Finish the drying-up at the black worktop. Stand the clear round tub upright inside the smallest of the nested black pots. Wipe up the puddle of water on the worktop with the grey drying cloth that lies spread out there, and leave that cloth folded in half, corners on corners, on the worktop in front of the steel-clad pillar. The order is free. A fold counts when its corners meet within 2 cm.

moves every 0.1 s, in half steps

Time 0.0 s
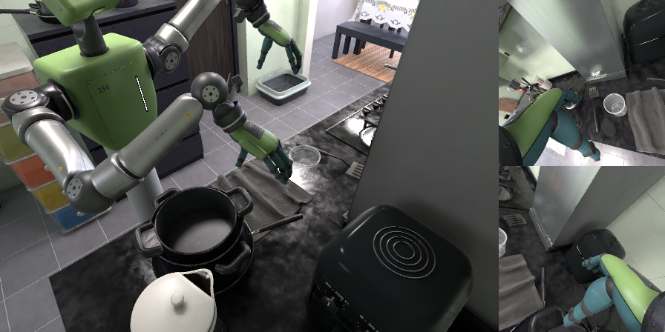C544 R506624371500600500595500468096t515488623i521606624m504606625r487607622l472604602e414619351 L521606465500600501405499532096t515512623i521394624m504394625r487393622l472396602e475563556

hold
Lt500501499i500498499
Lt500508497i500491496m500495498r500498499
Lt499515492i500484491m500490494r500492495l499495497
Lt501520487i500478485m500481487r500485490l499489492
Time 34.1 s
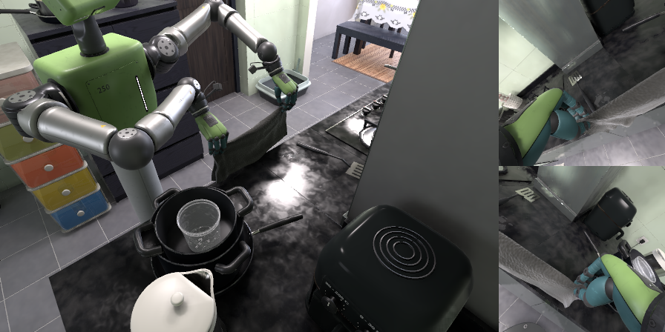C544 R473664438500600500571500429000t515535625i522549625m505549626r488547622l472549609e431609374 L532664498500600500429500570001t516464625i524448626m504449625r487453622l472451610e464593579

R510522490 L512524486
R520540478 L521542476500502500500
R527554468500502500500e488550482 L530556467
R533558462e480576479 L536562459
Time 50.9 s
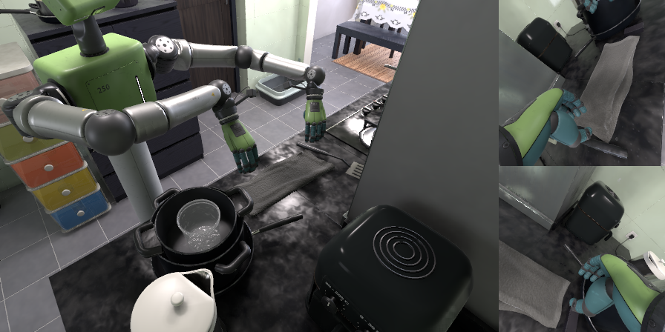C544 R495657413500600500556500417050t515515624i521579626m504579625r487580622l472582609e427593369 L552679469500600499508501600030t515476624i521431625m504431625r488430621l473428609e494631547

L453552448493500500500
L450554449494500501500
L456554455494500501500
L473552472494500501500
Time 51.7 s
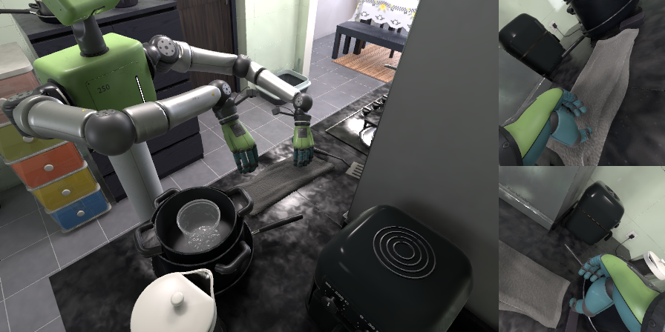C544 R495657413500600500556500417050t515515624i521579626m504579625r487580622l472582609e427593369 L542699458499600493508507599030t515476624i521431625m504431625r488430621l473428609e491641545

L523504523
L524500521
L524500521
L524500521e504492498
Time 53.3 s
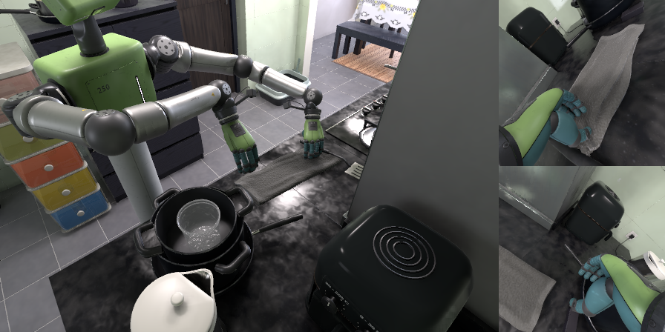C544 R495657413500600500556500417050t515515624i521579626m504579625r487580622l472582609e427593369 L554700469499600493508507599029t514475624i521431626m504431625r488430621l473428609e492640544

L482502512
L483504510t501503500
L487502508
L492492504t502503500
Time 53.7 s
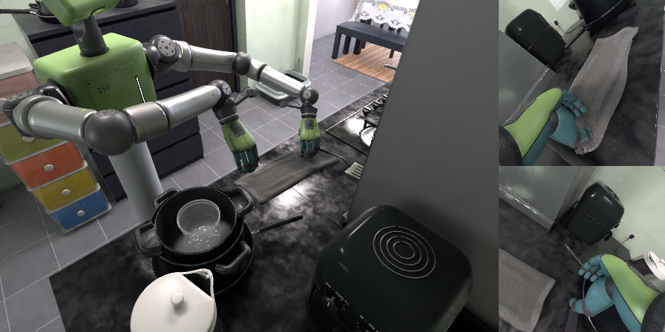C544 R495657413500600500556500417050t515515624i521579626m504579625r487580622l472582609e427593369 L550700472499600493508507599030t514475624i521431626m504431625r488430621l473428609e490639548

L496480502
L502462501
L503442502t500499500
L503426502
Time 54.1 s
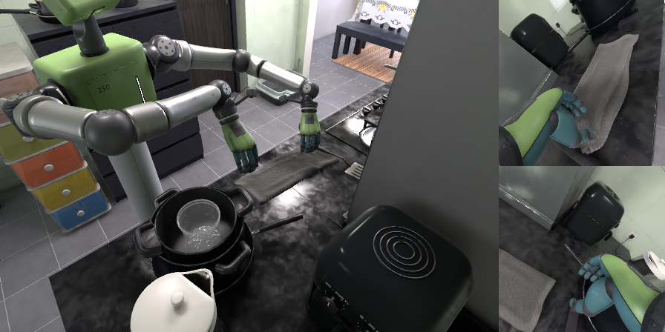C544 R495657413500600500556500417050t515515624i521579626m504579625r487580622l472582609e427593369 L550692472499600493508507599032t515477624i521431626m504431625r488430621l473428609e490636550

L505420506
L505432506t500499500
L502452504
L502474501
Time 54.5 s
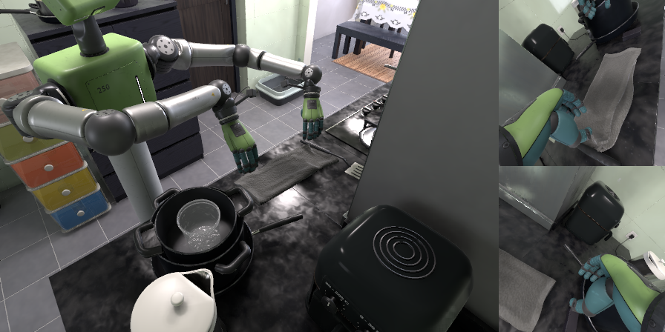C544 R495657413500600500556500417050t515515624i521579626m504579625r487580622l472582609e427593369 L551677473499600493508507599030t515476624i521431626m504431625r488430621l473428609e491631552

hold
hold
hold
R507514500t500503500i500499500m500499500r500497500l500497500e504522501 L505500496500496500500t500506500i500494500m500494500r500494500l500494500
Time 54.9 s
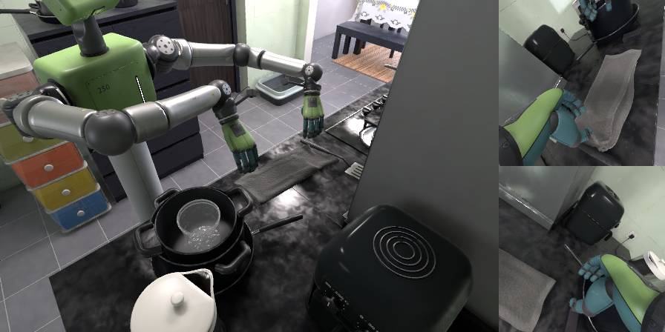C544 R495657413500600500556500417050t515515624i521579626m504579625r487580622l472582609e427593369 L551676473499600493508507599030t515476624i521431626m504431625r488430621l473428609e491631552

R516532499502500501500t500510499i500495499m500497499e509552501 L508502491500490500500t500507500i500493500m500493500r500493500l500493500e503494499
R527554499t500503500i500498500m500499500e512582504 L514504483502480501500
R536572498503500502500t501509499i500495500m500497500e512604511 L520502478503474499500
R540582498t500496500i500500501m500499500e509610518 L524504473503470499500
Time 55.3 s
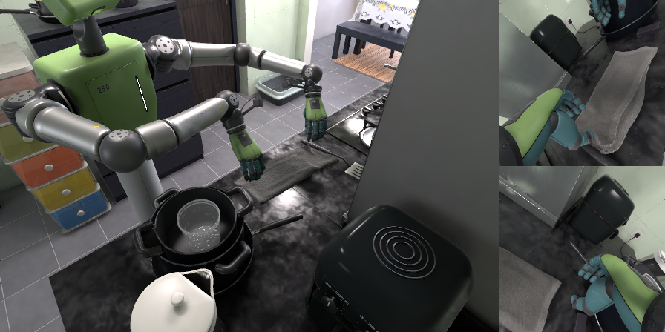C544 R500668413499600502556502417041t515521624i521576625m504577625r487577622l472579609e429610370 L554677470500600495494505600044t515482624i521424626m504424625r488424621l473422609e492630550

R541584497503500502500m500499500e507588525 L524504473502468501500
R539584500i500501500e504578529 L523504474502468501500
R534582499503500499500e501566530 L525504474503468499500
R523574499e498554523 L525504474504470501500
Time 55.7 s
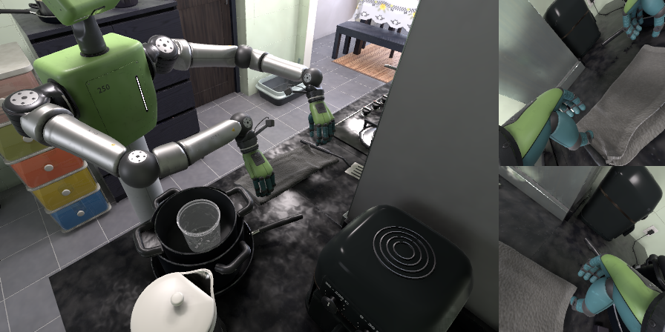C544 R508686413497600504556505417044t515517624i521576626m504576625r487577622l472579609e430627376 L560678464500600497470503595044t515483624i521424626m504424625r488423621l473421609e494631547

R513564499e494554520 L523504474503470502500
R504556501e493546514 L523504474502468501500
R500544500 L521504476503472499500
R501528498500500500500 L515502481503480499500
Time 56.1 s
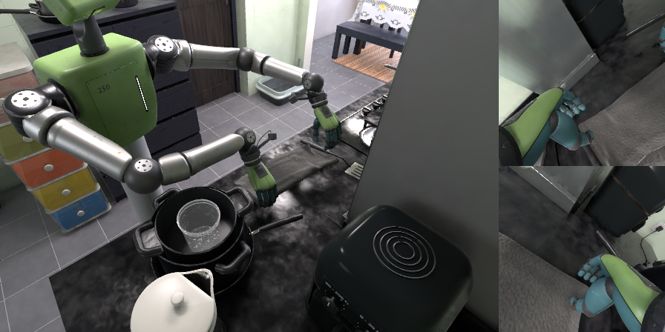C544 R510699413497600504556505418044t515517624i521576626m504576625r487577622l472579609e429637380 L565679459500600499449501586044t515483624i521424626m504424625r488423621l473421609e496632542

R500514500 L511502488503486499500
R500506500 L506500495500492500500
hold
hold
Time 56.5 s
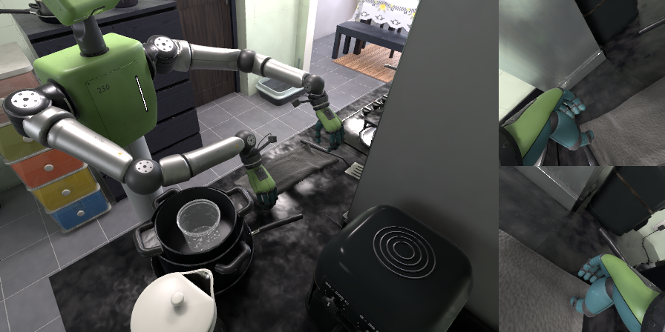C544 R510701413497600504556505418044t515517624i521576626m504576625r487577622l472579609e429637380 L567679457500600500443500582044t515483624i521424626m504424625r488423621l473421609e497632540

Rt500501501
hold
Re508476496
Re515450496
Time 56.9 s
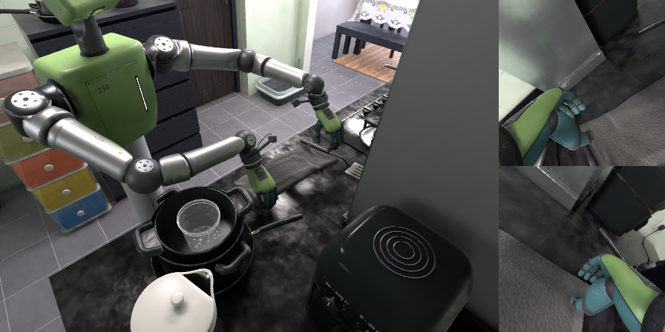C544 R510701413497600504556505418044t515517625i521576626m504576625r487577622l472579609e430635380 L566679457500600500443500582044t515483624i521424626m504424625r488423621l473421609e497632540

Re517440500
Re518438505
Re518438510
Re516440516
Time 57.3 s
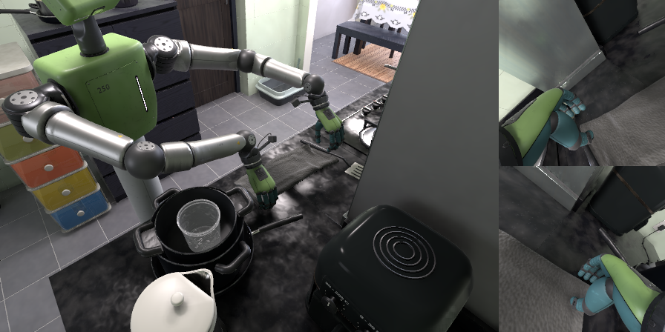C544 R510700413497600505556505418044t515517625i521576626m504576625r487577622l472579609e434622381 L566679457500600500443500582044t515483624i521424626m504424625r488423621l473421609e497632540

Re517440521
Re511456520
Rt500501499
hold
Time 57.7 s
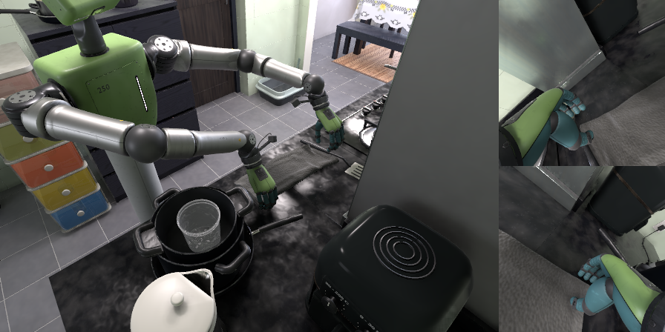C544 R510700413497600505556505418044t515517625i521576626m504576625r487577622l472579609e436613384 L566679457500600500443500582044t515483624i521424626m504424625r488423621l473421609e497632540

R498504499t501501499
hold
hold
R500502500498500499500
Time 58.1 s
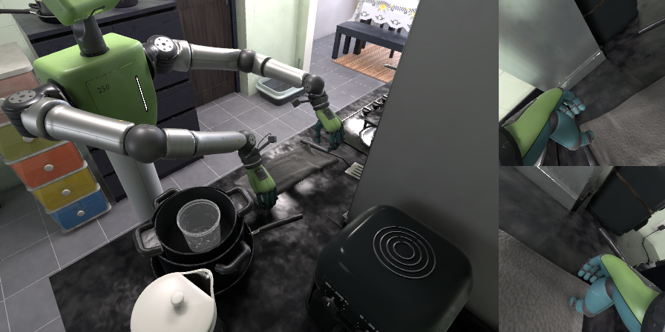C544 R510701413497600505557505418044t515517624i521576626m504576625r487577622l472579609e436613384 L566679457500600500443500582044t515483624i521424626m504424625r488423621l473421609e497632540

R500502500497500498500e498508499
R500504500495500497500t500502501e498514499
Re497516498
R498504499497500498500
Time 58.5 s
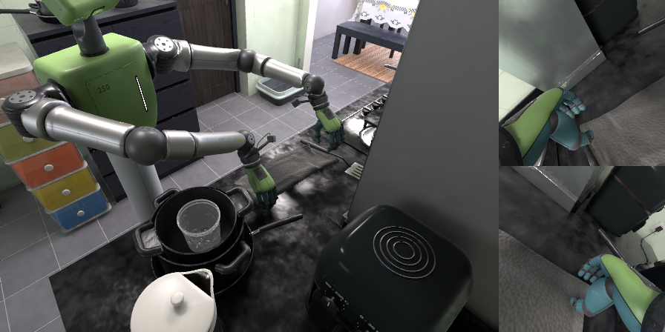C544 R510700413499600502557503418044t515517624i521576626m504576625r487577622l472579609e435615384 L566679457500600500443500582044t515483624i521424626m504424625r488423621l473421609e497632540

hold
hold
Rt500503500i500498500m500499500r500498500l500499500
Rt500506500i500494500m500495500r500495500l500496500
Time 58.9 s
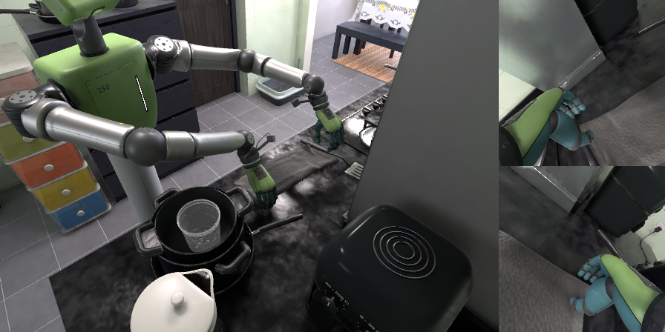C544 R510700413499600502557502418044t515517625i521575626m504576625r487577622l472579609e435615384 L566679457500600500443500582044t515483624i521424626m504424625r488423621l473421609e497632540

Rr500495500l500496500
Ri500494500m500495500r500495500l500496500
Rt500506499i500494499m500495500r500495500l500495500
Rt500506499i500494499m500495500r500495500
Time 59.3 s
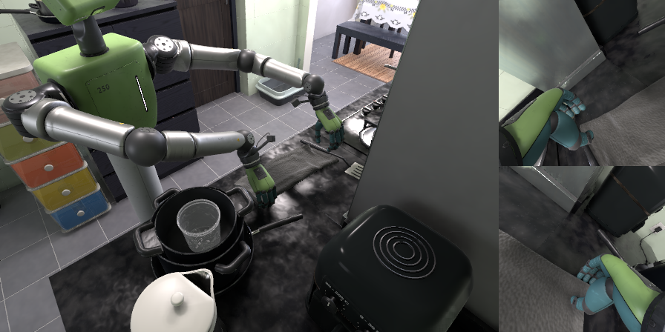C544 R510700413499600502557502418034t515519625i521568625m504570625r487570622l472574609e435615384 L566679457500600500443500582044t515483624i521424626m504424625r488423621l473421609e497632540

Ri500495500m500495500r500495500l500495500
Rt500505500m500495500r500495500l500495500
Ri500497500m500495500r500495500l500495500
Rt500505500i500495500m500495500r500495500l500494500
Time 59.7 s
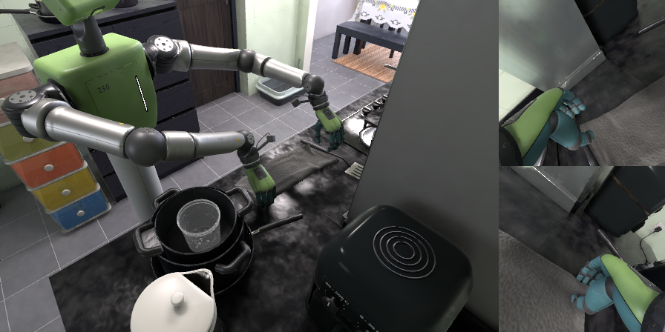C544 R510700413499600502557502418026t515522625i521563625m504563625r487564622l472567609e435615384 L566679457500600500443500582044t515483624i521424626m504424625r488423621l473421609e497632540

Rt500506500i500495500m500495500r500495500l501494500
Rt500507500i500495500m500495500r500495500l501494500
Rt500504500i500495500m500495500r500495500l500494500
Rt500502500i500495500m500495500r500494500l500494500
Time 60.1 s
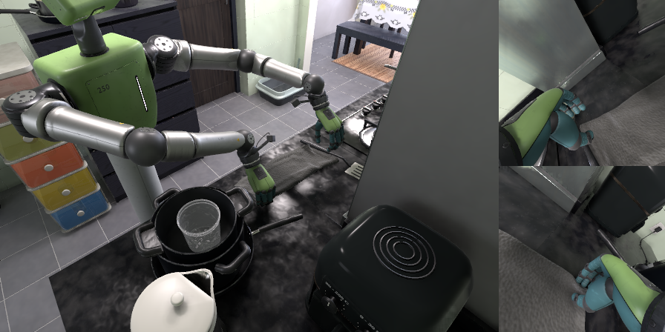C544 R510700413499600502557502418018t515524625i521557626m504558626r487558622l473560609e435615384 L566679457500600500443500582044t515483624i521424626m504424625r488423621l473421609e497632540

Ri500495500m500494500r500494500l500494500
Ri500494500m500494500r500494500l500494500
Ri500494499m500494499r500494500l500494500
Ri500494498m500493499r500494500l500494500
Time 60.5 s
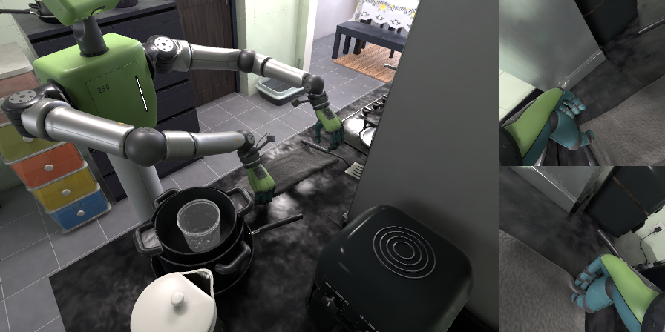C544 R510700413499600502557502418013t515524625i521551626m504552626r487551622l472553610e435615384 L566679457500600500443500582044t515483624i521424626m504424625r488423621l473421609e497632540

Rt501510498i500497499m500498499
Rt502522495i499492497m500496498
Rt503533489i498487494m501494496
Rt504534487i498484493m501492496
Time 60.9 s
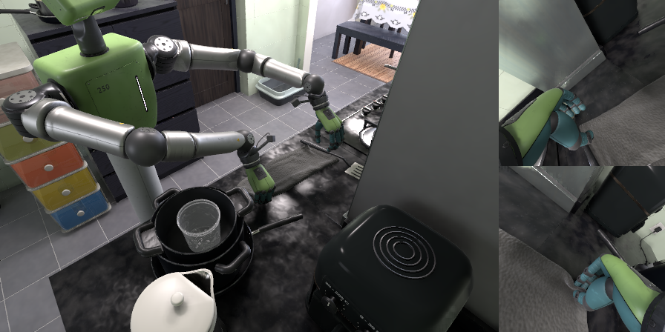C544 R510700413499600502557502418002t515531624i522548625m504548625r487547622l472549610e435615384 L566679457500600500443500582044t515483624i521424626m504424625r488423621l473421609e497632540

Rt504531487i497484492m501492496
Rt503530487i495484492m500491496
Rt504531487i497483491
R495502497i497482491m501491496
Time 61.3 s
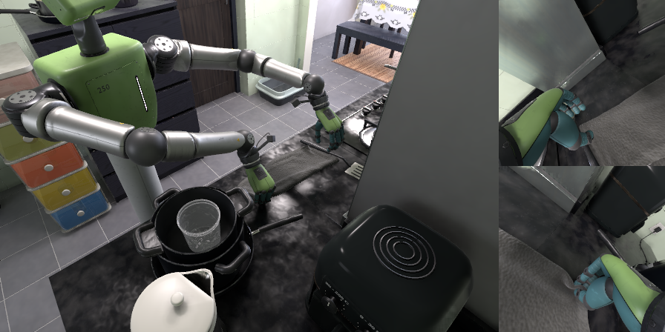C544 R510700413500600502557502418000t514534623i521549625m502547625r487547622l472549610e435615384 L566679457500600500443500582044t515483624i521424626m504424625r488423621l473421609e497632540

R491498496e495508487
R481494489497500501500e488512472
R469492481e481512460
R464492475498500499500t504530487m502490495e475514451
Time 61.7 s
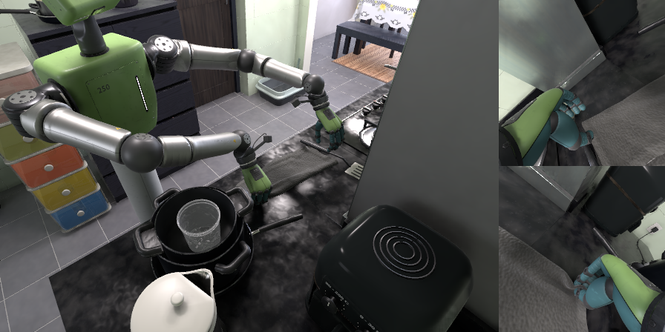C544 R506699411499600500557501418000t514535624i522549625m503548625r487547622l472549610e433617378 L566679457500600500443500582044t515483624i521424626m504424625r488423621l473421609e497632540

R461494473e470518448
R466498479e475518459
R474500485e481516472
R487498491e489508485
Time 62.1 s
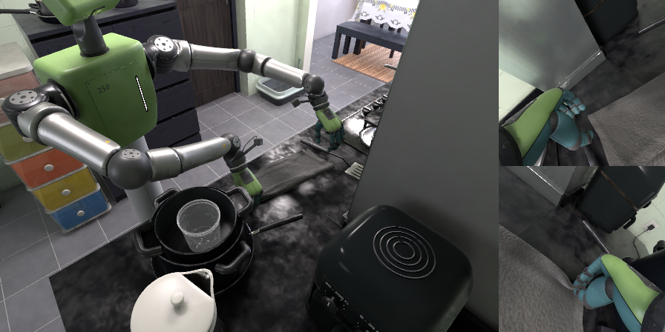C544 R499698406500600500557500418000t515535624i522549625m507549626r487547622l472549610e428621369 L566679457500600500443500582044t515483624i521424626m504424625r488423621l473421609e497632540

hold
hold
L503512492500502500500t500498500i500502500m500501500r500501500l500501500
L507524483502506501500t500496500r500504500l500504500
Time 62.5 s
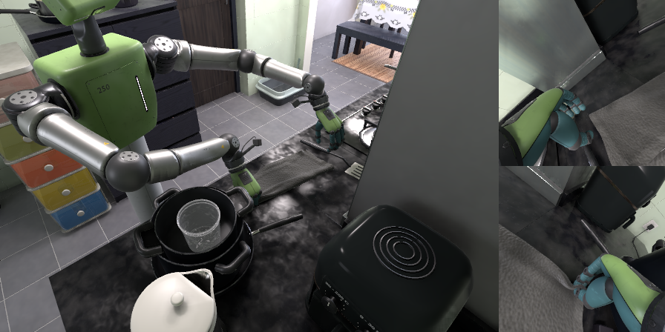C544 R498698405500600500557500418000t515535624i522549625m507549626r487547622l472549610e427621368 L567680456500600500444500583044t515482624i521424626m504424625r488423621l473422609e497633539

L513540470502508501500t501487498i499507499m500503500
L517552461503510499500t500498500i500502500m500503500
L514560466503510499500t500491498i500506499
L510560475500506500500t499504501i500499500
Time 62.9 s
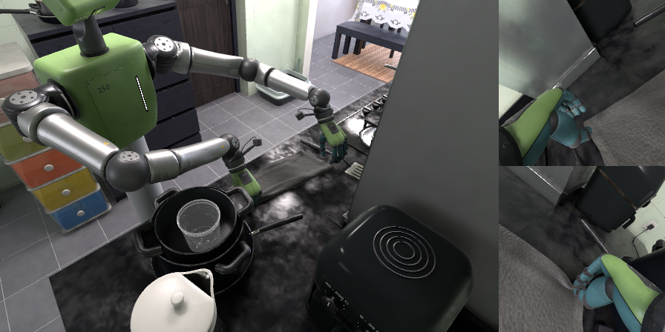C544 R498698405500600500557500418000t515535624i522549625m507549626r487547622l472549610e427621368 L570690449499600501450498587032t516475624i521429625m504427625r488427621l473425609e499638529

L505554489500504500500m500501500
L502544497
L500528500
L499516502
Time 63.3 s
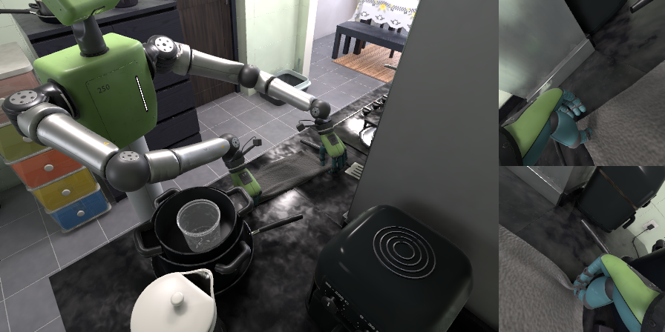C544 R499698405500600500557500418000t515535624i522549625m507549626r487547622l472549610e427621368 L571700448499600501451498587035t515478624i521428625m504428625r488427621l473425609e499642525

L500506500t500501500
hold
Lt501502500
hold
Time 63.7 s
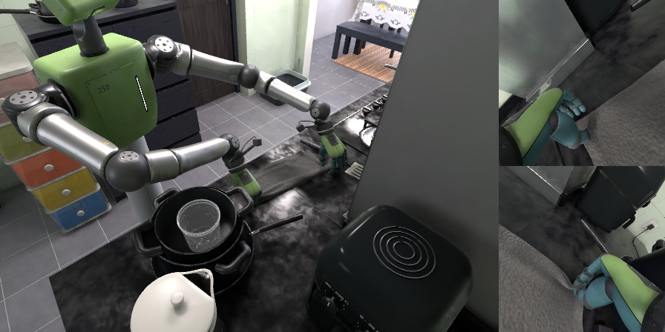C544 R498698405500600500557500418000t515535624i522549625m507549626r487547622l472549610e427621368 L571700448499600501451498587035t515478624i521428625m504428625r488427621l473425609e499642525

Lt500498500i500502500m500502500r500502500l500502500
L498504503503500502500t500496500i500504500m500504500r500505500l500505500
L495504507507500505500m500504500
L495504507t500497500i500504500m500504500r500505500l500505500
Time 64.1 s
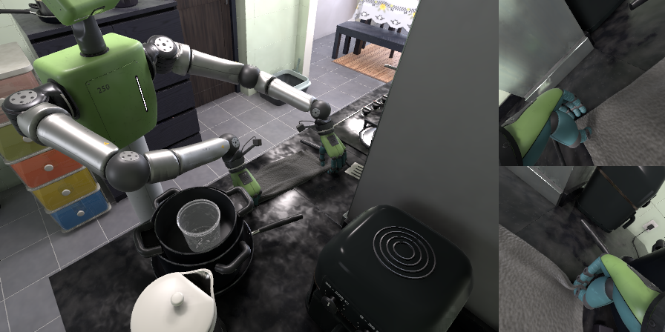C544 R498698405500600500557500418000t515535624i522549625m507549626r487547622l472549610e427621368 L570701449498600504451495587029t515475624i521431625m504431625r488431621l472429609e499642524

L494504508t500497500i500504500m500504500r500505500l500505500
L493504510m500504500r500505500l500505500
L494504508t500498500i500504500m500504500r500505500l500505500
L496504509t501499501i500504500m500505500r500505500l500505500
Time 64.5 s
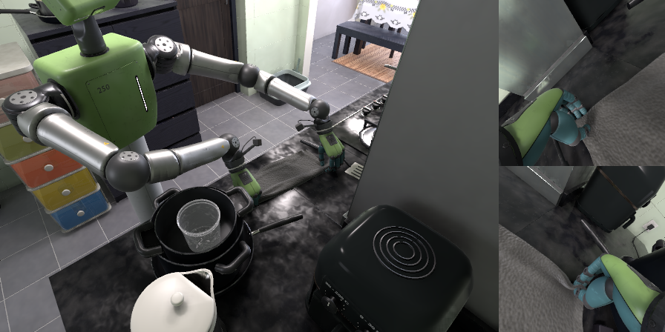C544 R498698405500600500557500418000t515535624i522549625m507549626r487547622l472549610e427621368 L569701450497600504452495587020t514470623i521435625m504436625r488437621l472435609e499642526

L495502511t501499501i500504500m500505500r500505500l500505500
L495502511t501499501i500504500m500505500r500505500l500505500
L496504509t500498501i500504500m500505500r500505500l500505500
L496504509t500497500i500505500m500505500r500505500l500506500
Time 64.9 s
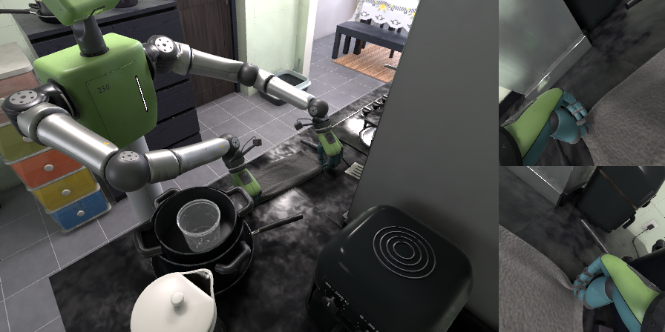C544 R498698405500600500557500418000t515535624i522549625m507549626r487547622l472549610e427621368 L568701452497600504451495587011t515466624i521440625m504441625r488443622l472441609e498642528

L495504511t500497500i500505500m500505500r500505500l500506500
L495504511t500497500i500505500m500505500r500505500l500506500
L494504508t500497501i500506500m500506500r500505500l501506500
L495504507t500496500i500507499m500506499r500505500
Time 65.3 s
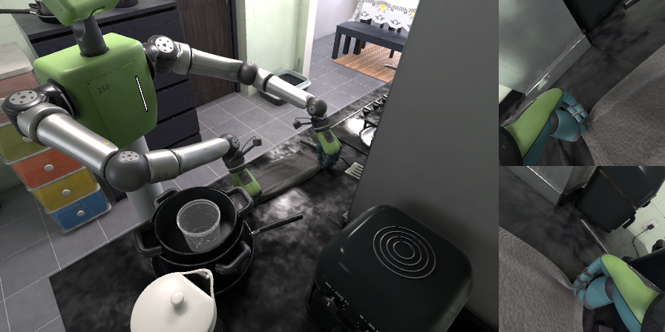C544 R498698405500600500557500418000t515535624i522549625m507549626r487547622l472549610e427621368 L567700453497600504451495587005t515464625i521444626m504446626r487449622l472449610e498641530

Lt500494500i500508499m500507499r500504500
Lt500497499i500508498m500507498
L501506503t500490497m500505498
Lt502477492i499513495m501508496
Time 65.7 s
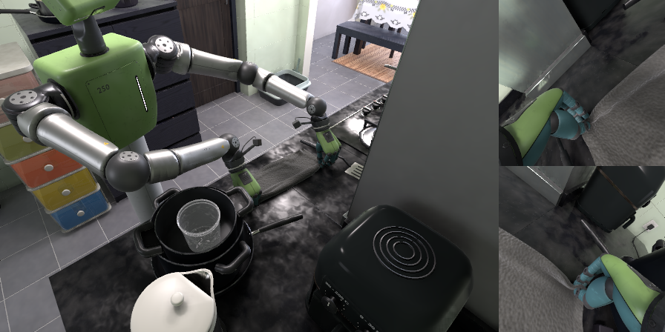C544 R498698405500600500557500418000t515535624i522549625m507549626r487547622l472549610e427621368 L567700454497600504451495587003t515465625i521447626m503448627r487453622l473451609e497641531

Lt503466485i498518492m501511494
Lt504464483i498520491m501512494
hold
hold
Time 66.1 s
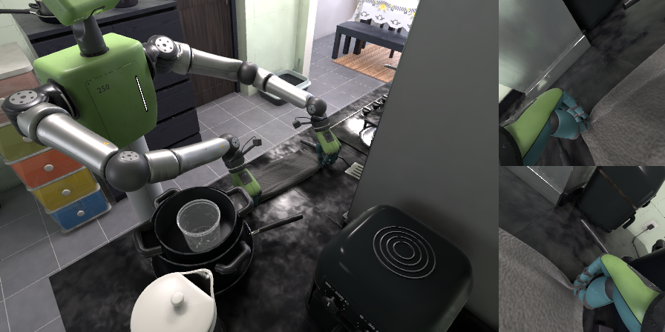C544 R498698405500600500557500418000t515535624i522549625m507549626r487547622l472549610e427621368 L567700454497600504451495587000t515463625i520447626m502449626r487453622l473451609e497641531

L501504503
R500492500 L501496503501498498500m503510494
R499480502 L499482504498494499500
R496464502500498500500 L495458507497492498500e499478526
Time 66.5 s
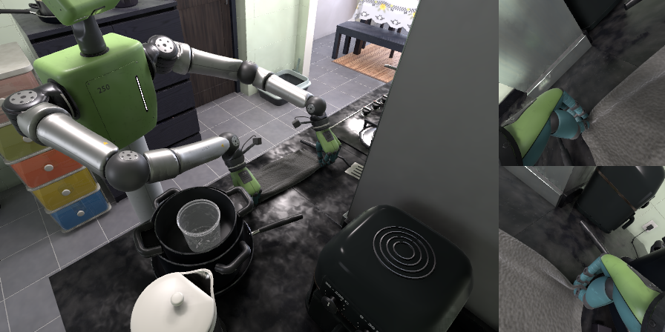C544 R498696406500600500557500418000t515535624i522549625m507549626r487547622l472549610e427620368 L567699454497600504450495586000t515463625i519446626m503449626r487453622l473451609e497641532

R493450503 L494438508495490497500e499470533
R491440506500498500500 L492428512495488497500e497468537
R488434511500498500500 L487424515497488498500
R482430519500496500500 L480422522497492498500
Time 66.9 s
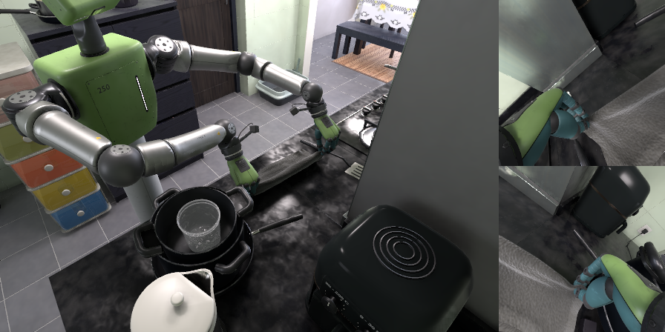C544 R496683407500600500558500419000t515535624i522549625m507549626r487547622l472549610e426613365 L565684456500600501443499582000t515463625i519446626m503449626r487453622l473451609e497634540

R477428523e496456495 L472424529497494501500
R471430528499498502500 L468428536499496502500
R467434533499496502500 L462432542500498500500
R463444540500496500500 L454442549500496500500
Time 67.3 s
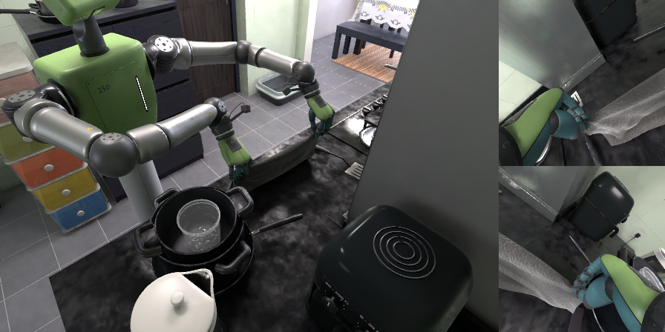C544 R490668413500600500560500420000t515535624i522549625m507549626r487547622l472549610e426604365 L558668464501600500440500580000t514463625i519446626m503449626r487453622l473451609e493626551

R458452544500496500500 L451450554
R454462546501494503500e505476511 L446462557502496501500
R454470546e507478515 L445470559502496501500
R451482549500496500500e509488518 L443480561499496502500
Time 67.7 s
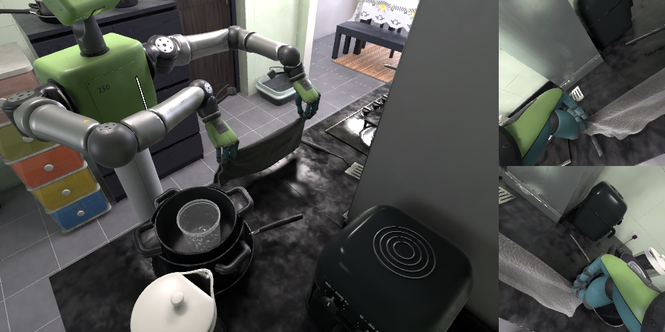C544 R480659423500600500563500422000t515535624i522549625m507549626r487547622l472549610e427599367 L546659476501600500437500578000t514463625i519446626m503449626r487453622l473451609e483616565

R453490550500494500500e512494521 L445490559499494502500
R457496545500494500500 L449496557
R462498542500496500500 L452498552500496500500
R471500531 L464500538
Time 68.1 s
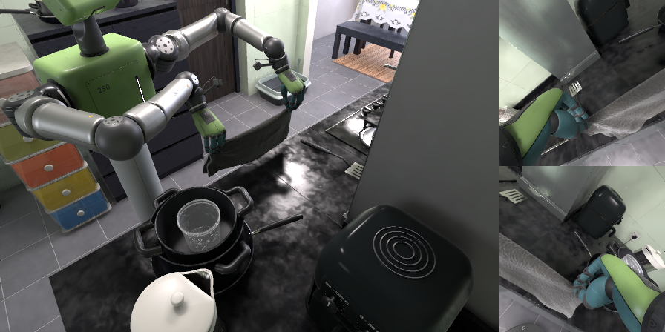C544 R471658433501600500565499424000t516535624i522549625m507549626r487547622l472549610e429599371 L534658489501600500434500575000t514463625i519446626m503449626r487453622l473451609e470601577

R481500521501498503500 L479500524
L490502510
L498500503
R500500500
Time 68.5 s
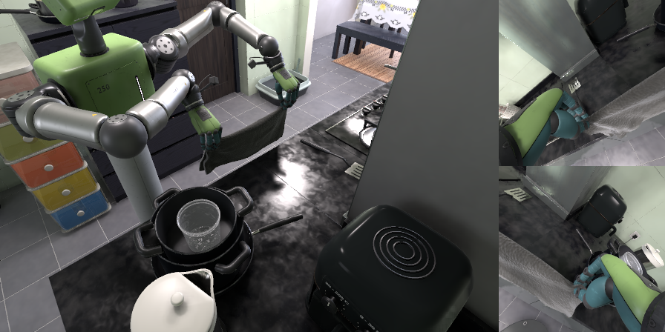C544 R468658436500600500566500425000t516535624i522549625m507549626r487547622l472549610e430599373 L531658492500600500434500575000t514463625i519446626m503449626r487453622l473451609e466598579

hold
hold
hold
L500500500500498500500
